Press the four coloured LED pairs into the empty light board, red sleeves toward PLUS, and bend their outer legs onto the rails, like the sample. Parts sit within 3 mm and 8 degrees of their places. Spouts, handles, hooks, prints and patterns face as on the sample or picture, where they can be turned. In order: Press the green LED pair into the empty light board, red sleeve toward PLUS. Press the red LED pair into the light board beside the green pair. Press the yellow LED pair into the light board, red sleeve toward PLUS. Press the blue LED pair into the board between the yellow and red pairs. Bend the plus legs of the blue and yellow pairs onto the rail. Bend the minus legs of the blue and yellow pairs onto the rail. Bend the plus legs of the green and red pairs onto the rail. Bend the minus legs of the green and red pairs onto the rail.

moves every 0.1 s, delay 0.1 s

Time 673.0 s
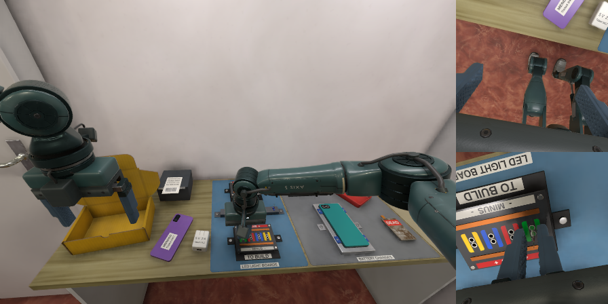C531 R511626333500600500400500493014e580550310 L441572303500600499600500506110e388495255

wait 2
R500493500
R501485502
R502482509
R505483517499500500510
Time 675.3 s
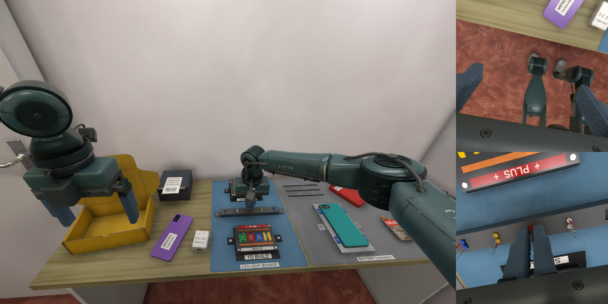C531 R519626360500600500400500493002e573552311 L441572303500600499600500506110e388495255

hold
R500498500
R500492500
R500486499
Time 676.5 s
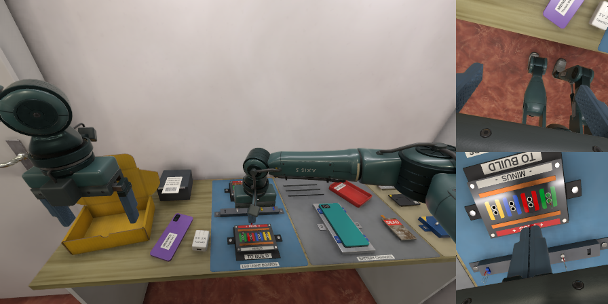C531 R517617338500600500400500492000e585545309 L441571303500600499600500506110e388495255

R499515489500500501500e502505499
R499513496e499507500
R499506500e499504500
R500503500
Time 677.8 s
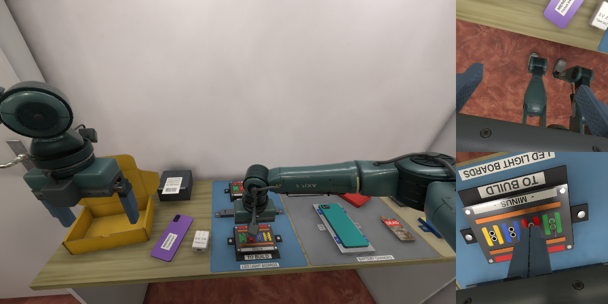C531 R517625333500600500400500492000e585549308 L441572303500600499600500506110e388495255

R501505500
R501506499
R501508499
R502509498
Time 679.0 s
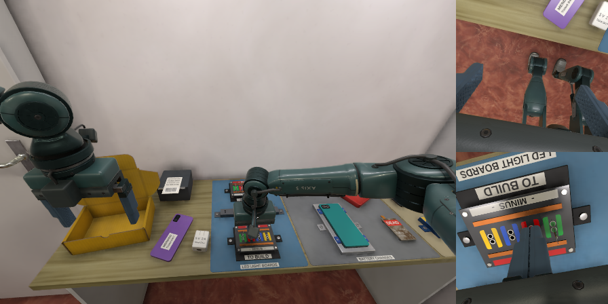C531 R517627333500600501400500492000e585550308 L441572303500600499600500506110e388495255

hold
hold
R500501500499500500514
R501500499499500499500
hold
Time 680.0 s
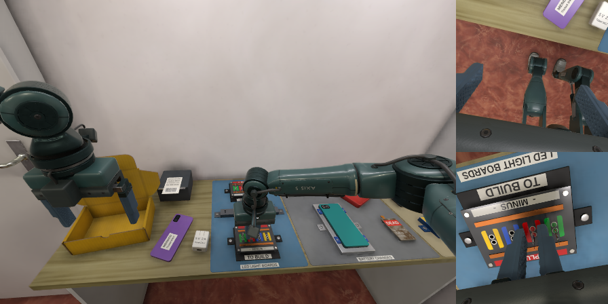C531 R518626333501600500400500492014e585550308 L441572303500600499600500506110e388495255

R503481509
R508483518500500500510
R514489530
R518496539
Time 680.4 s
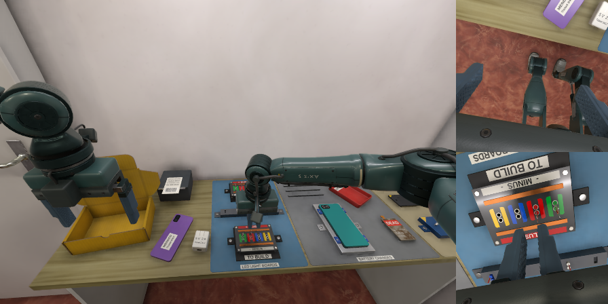C531 R520619339500600500400500492019e586547308 L441572303500600499600500506110e388495255

R519500543
R518503541
R514510531
R509516520
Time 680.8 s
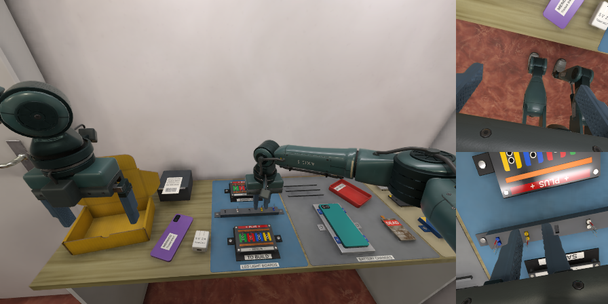C531 R528619357500600500400500492024e584547309 L441572303500600499600500506110e388495255

R505517510
R502513504
R500508500
R499503500500501500500
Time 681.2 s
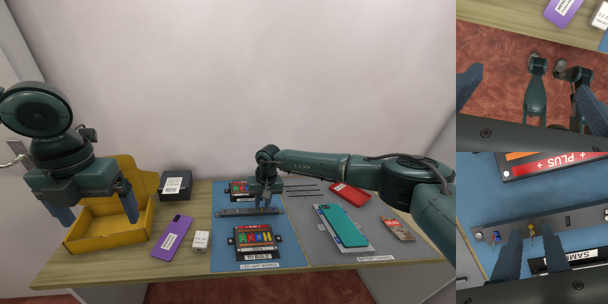C531 R530626361500600500400500492024e581551309 L441572303500600499600500506110e388495255

R500500500
hold
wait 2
R500500500500500500476
hold
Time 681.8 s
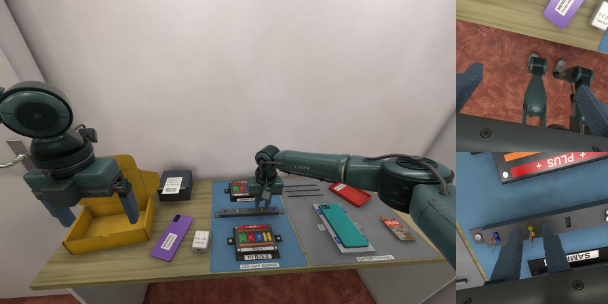C531 R530626361500600500400500493024e581552309 L441572303500600499600500506110e388495255

hold
hold
hold
hold
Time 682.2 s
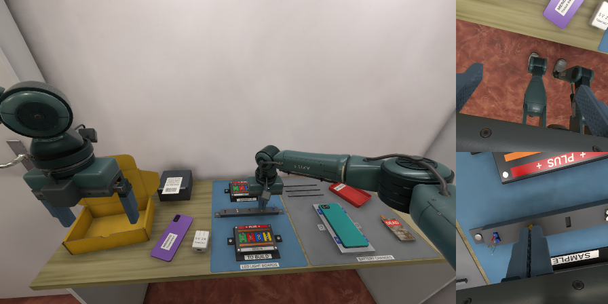C531 R530626361500600500400500493001e581552309 L441572303500600499600500506110e388495255

R499496500
R499489500
R500482497
R501479491
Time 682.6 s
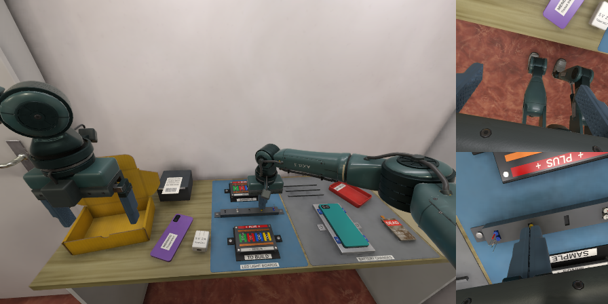C531 R529624361500600500400500493000e581551309 L441572303500600499600500506110e388495255

R500482480500500501500
R500490467
R501497459e525492489
R501500457500499500500
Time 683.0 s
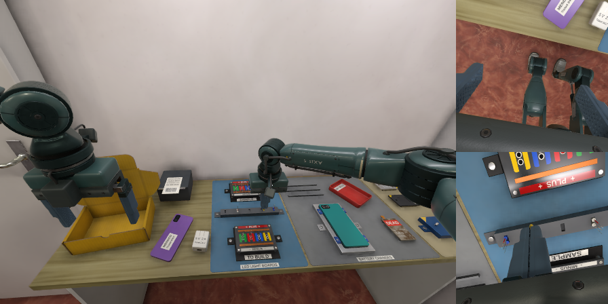C531 R530617352499600500400499493000e589546307 L441572303500600499600500506110e388495255

R500505463
R500513473
R500517484
R500514493
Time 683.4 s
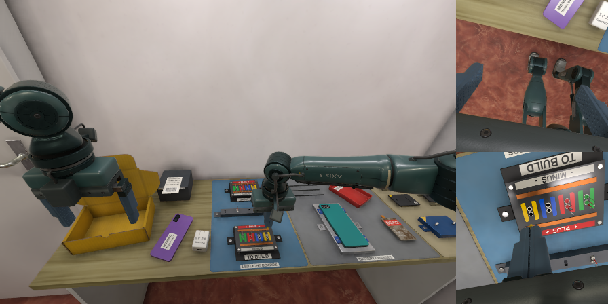C531 R530619336499600501400500492000e596546303 L441572303500600499600500506110e388495255

R500509498
R500504500
hold
hold
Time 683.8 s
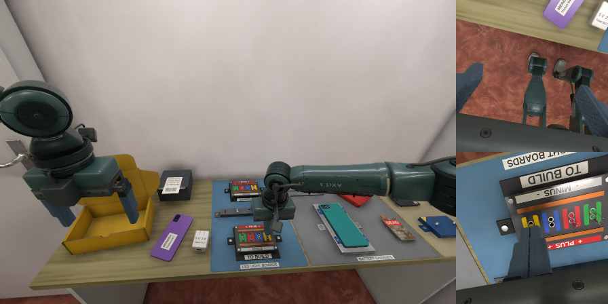C531 R530623334499600500400499492000e596548303 L441572303500600499600500506110e388495255

R500501500
R500502501
R500504501500501500500
R500504500
R500504500
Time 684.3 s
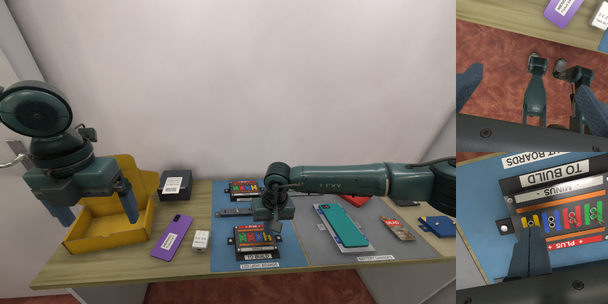C531 R530624334499600500400499493000e596548303 L441572303500600499600500506110e388495255

R500503500
R500504500
R500506499
R501508499
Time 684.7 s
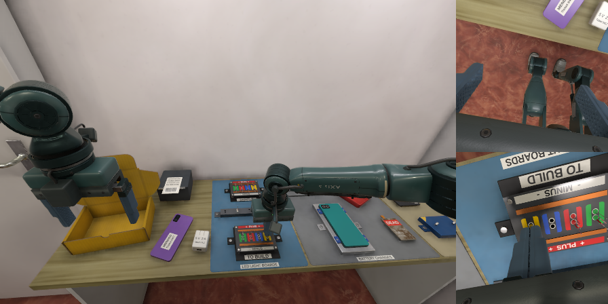C531 R530625335499600500400499493000e596549303 L441572303500600499600500506110e388495255

R501510498
R501511499
R501509498
R502511498
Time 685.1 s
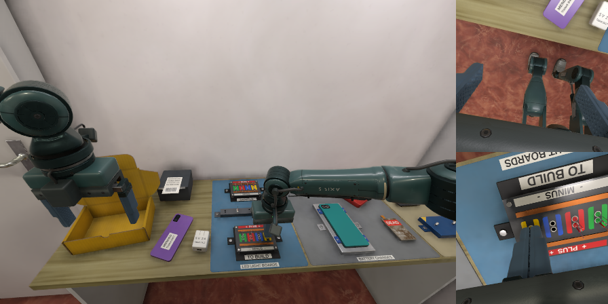C531 R530626334499600501400499493000e596549303 L441572303500600499600500506110e388495255

R502514498
R502516497
R500501501
R500501500
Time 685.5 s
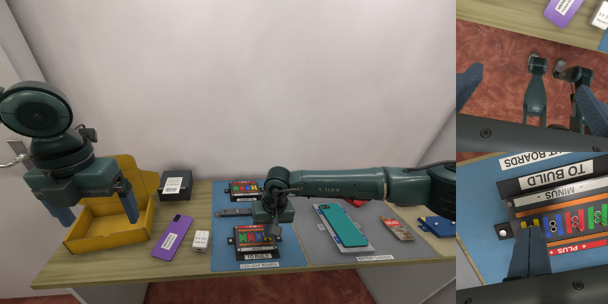C531 R530627335499600501400499493000e596550304 L441572303500600499600500506110e388495255

R500501500
hold
hold
hold
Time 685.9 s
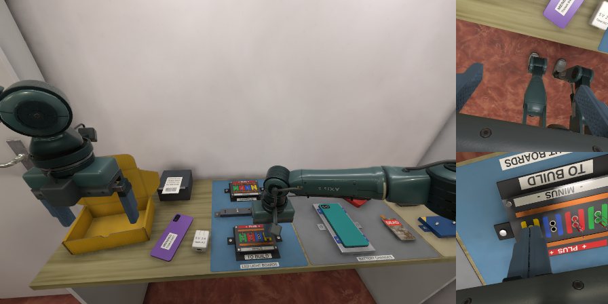C531 R530626334499600500400499493000e596550303 L441571303500600499600500506110e388495255

R500501500500500500514
hold
R500500500
hold
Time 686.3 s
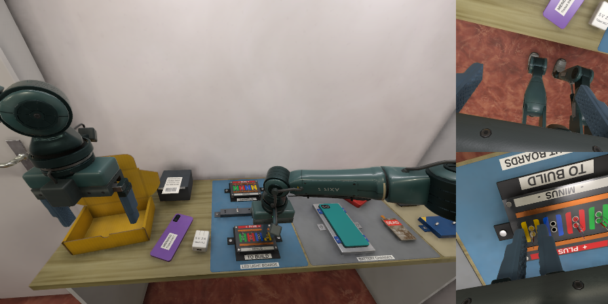C531 R530627334499600500400499493014e596550303 L441571303500600499600500506110e388495254

hold
hold
R500492500
R501484501
R503481508
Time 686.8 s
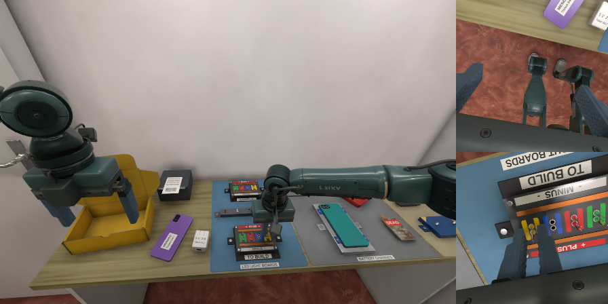C531 R530624334499600500400499493014e596549303 L441572303500600499600500506110e388495255

R507482517500500500510
R512489530
R516496540
R517500542
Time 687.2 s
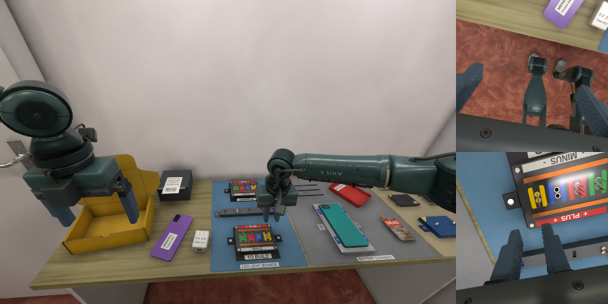C531 R534618344499600500400499493024e596546303 L441572303500600499600500506110e388495255

R516502541
R512509532500499499500
R508517520
R504518509
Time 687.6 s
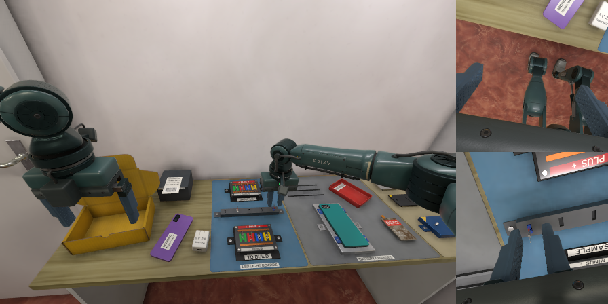C531 R540621360500600499400500492024e591548306 L441572303500600499600500506110e388495255

R502513503
R500507500
hold
hold
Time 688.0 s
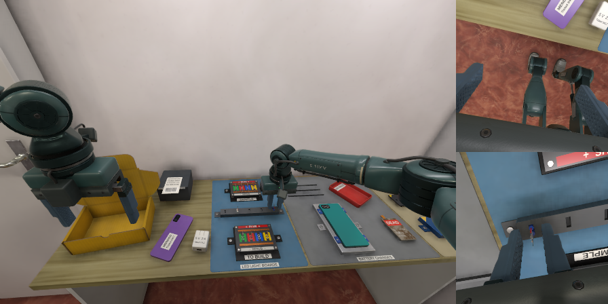C531 R541626361500600500400500492024e589551307 L441572303500600499600500506110e388495255

hold
R500500501500500500476
hold
R500500500
hold
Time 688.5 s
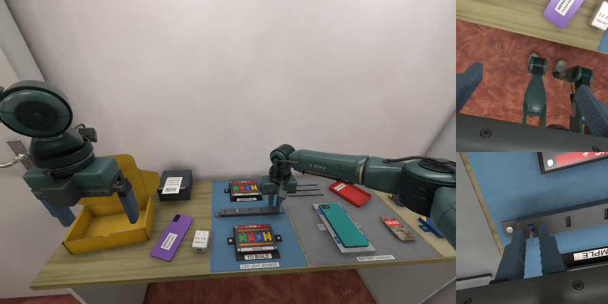C531 R541626362500600500400500492012e589551307 L441572303500600499600500506110e388495255

hold
hold
R500499500
R500492500
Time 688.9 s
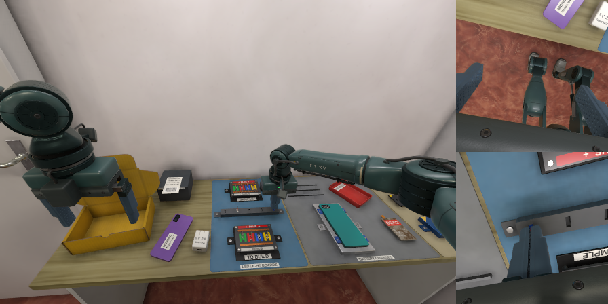C531 R541626361500600500400500492000e589551307 L441572303500600499600500506110e388495255

R500484500
R499479498500494500500
R497479495500486500500
R495486492500473500500
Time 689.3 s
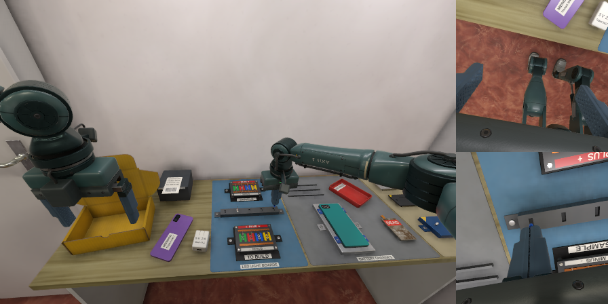C531 R540618361500600500401500485000e590548306 L441572303500600499600500506110e388495255

R492496489500462500500
R491500487500455500500e503496499
R491500486499453500500e502496499
R491499486499453500500e502499499
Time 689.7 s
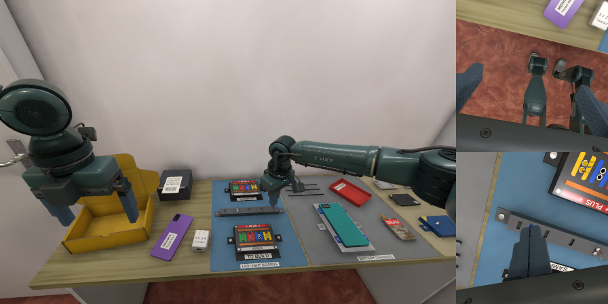C531 R537615356500600500426500433000e592545306 L441571303500600499600500506110e388495254

R491500486500452500500e502500499
R491502485500452500500e501499500
R490500486500452500500
R490500486499451500500
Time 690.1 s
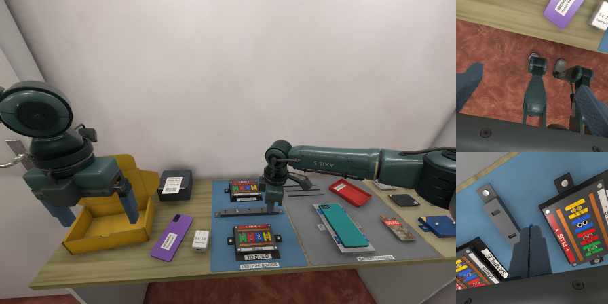C531 R533616349500600501490501401000e593545305 L441571303500600499600500506110e388495255

R491499486499452500500
R491500486500451500500
R491500486500451500500
R490500486499452500500
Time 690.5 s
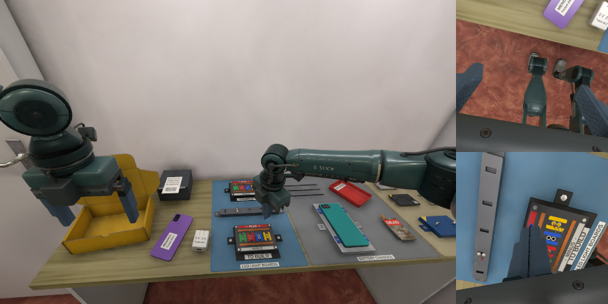C531 R529616343500600501560501420000e593545305 L441571303500600499600500506110e388495254

R490500486499452500500
R491500486500454500500e498498501
R492502487500458500500e498497501
R494508491500468500500
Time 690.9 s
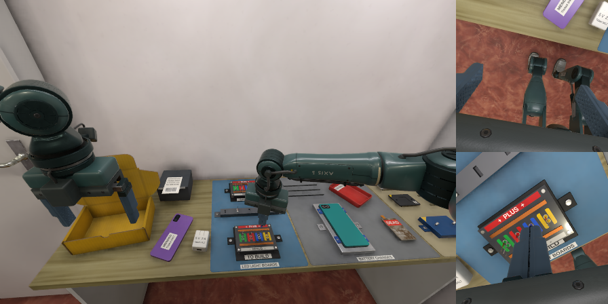C531 R525616337499600500598501478000e592545305 L441572303500600499600500506110e388495255

R496514494499478500500
R498515496499488500500
R500513499500496500500
R500507500
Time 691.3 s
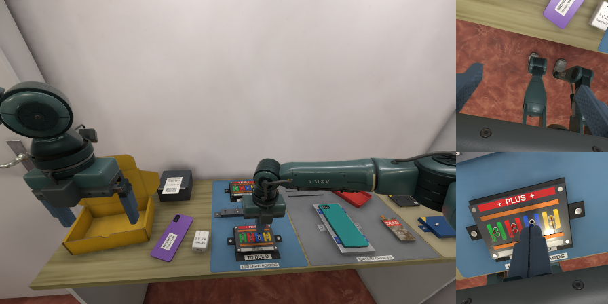C531 R524622334499600500600501507000e591547306 L441572303500600499600500506110e388495255

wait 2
R500500500
R500501500
R500502500
R500504499500499500500
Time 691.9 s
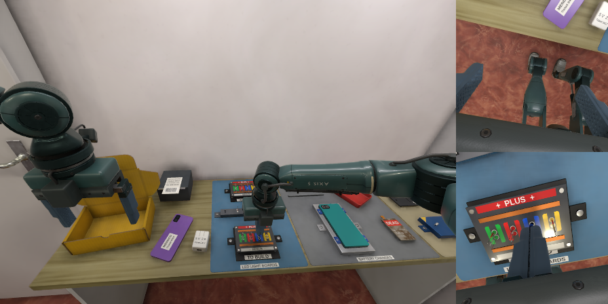C531 R524623334499600500600501507000e591548306 L441572303500600499600500506110e388495255

R500504499
R500503499
R501503500
R500504500
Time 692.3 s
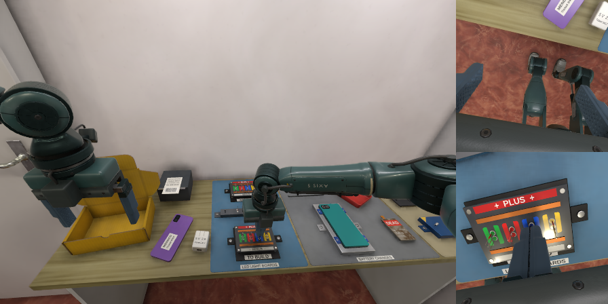C531 R524625334499600500600501508000e591549306 L441572303500600499600500506110e388495255

R501505500
R501507499
R501510499
R502512498
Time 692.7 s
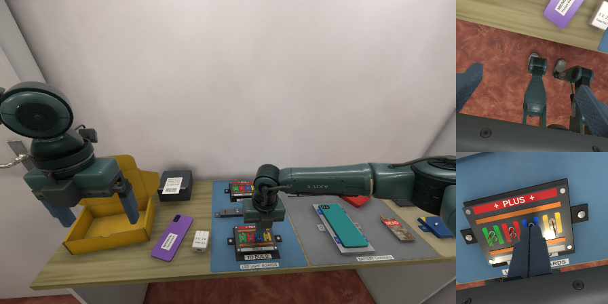C531 R524625334499600500600501508000e591549306 L441572303500600499600500506110e388495255

R502511499
R502511498
R502513498
R503515497
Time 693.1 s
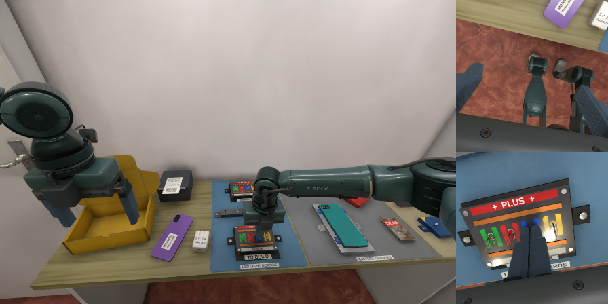C531 R524627334499600501600501508000e591550306 L441572303500600499600500506110e388495255

R503518497
R501501500
hold
R500501500
R500501500501500500500
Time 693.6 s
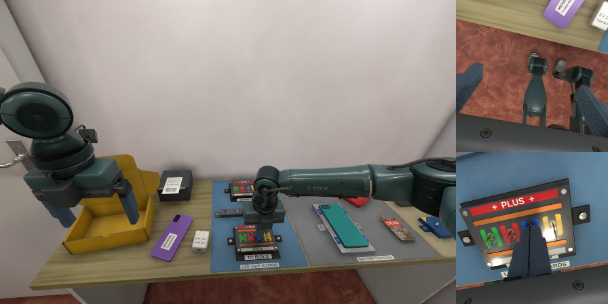C531 R524626334499600499600501508000e591550305 L441572303500600499600500506110e388495254

hold
hold
R501501500500500500521
hold
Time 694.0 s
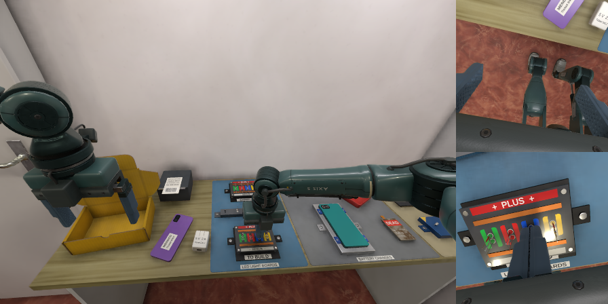C531 R524626334499600500600501508000e591550306 L441572303500600499600500506110e388495255

hold
hold
hold
hold
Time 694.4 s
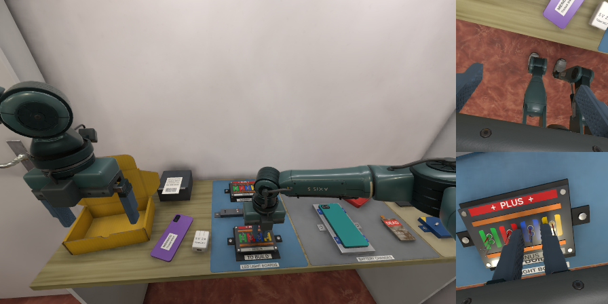C531 R524627334499600500600501508021e591550306 L441572303500600499600500506110e388495255

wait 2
R500493500500501499500
R500486500
R501483501
R504485503
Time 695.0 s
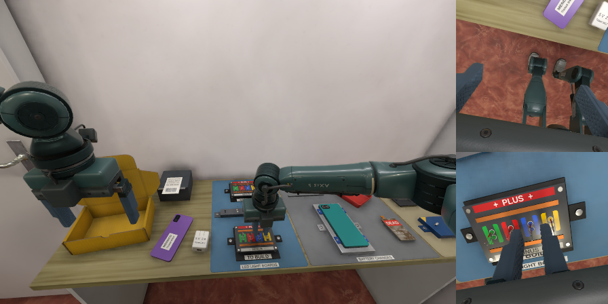C531 R524623334500600500600500507021e591549306 L441572303500600499600500506110e388495255

R507493503499500500500
R507501504
R504506505
R501507506
